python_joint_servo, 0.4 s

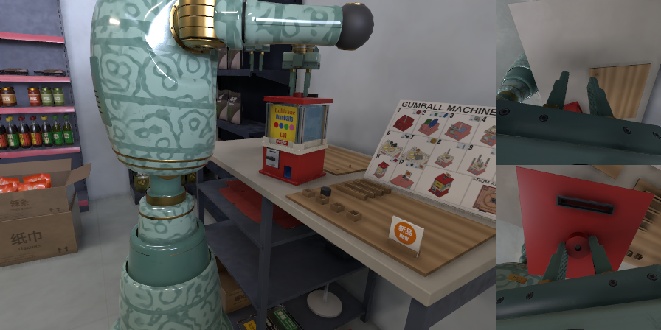R joints 94 31 -78 110 138 -126 86, 418 -110 1102, -1 0 -100, 61 -79 0, 33. L joints 111 52 -88 84 148 -133 -24, 508 339 1186, 0 0 -100, 95 -30 0, 30. Torso joints 376. Base. Camera -174 -877 1143, 45 84 -29, 88 -47 3
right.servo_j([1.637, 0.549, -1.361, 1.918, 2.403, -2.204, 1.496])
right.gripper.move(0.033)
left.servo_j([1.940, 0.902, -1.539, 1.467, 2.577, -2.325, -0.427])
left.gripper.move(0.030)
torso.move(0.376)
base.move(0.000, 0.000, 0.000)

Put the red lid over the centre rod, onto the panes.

right.servo_j([1.609, 0.551, -1.363, 1.924, 2.367, -2.192, 1.487])
right.gripper.move(0.000)
